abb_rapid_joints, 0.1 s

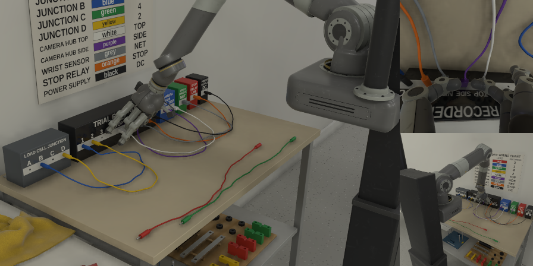R joints 14 64 25 96 -120 17 6, 743 80 56, 48 9 -87, -9 99 6, 19, tips 0 -23 157, 30 102 173, 0 19 161, -30 101 173. Torso joints 945. Base. Camera -387 1323 761, 52 -76 -40, -82 -58 3
MoveAbsJ [13.9,64.0,25.1,95.5,-119.7,16.8,6.2], vmax, fine, tool0;
g_MoveTo 18.7;
Set_thumb [0.0,-22.7,157.0];
Set_index [30.3,101.9,172.8];
Set_middle [0.0,19.3,160.7];
Set_ring [-30.3,100.7,173.4];
Set_torso [945.3];
Set_base [0.0,0.0,0.0];

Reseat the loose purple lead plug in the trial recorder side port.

MoveAbsJ [14.2,63.8,25.2,96.0,-119.9,16.8,6.4], vmax, fine, tool0;
g_MoveTo 23.9;
Set_thumb [0.0,-25.8,158.1];
Set_index [30.3,119.6,161.3];
Set_middle [0.0,20.1,160.7];
Set_ring [-30.3,120.4,160.7];
Set_base [-0.2,0.0,0.0];
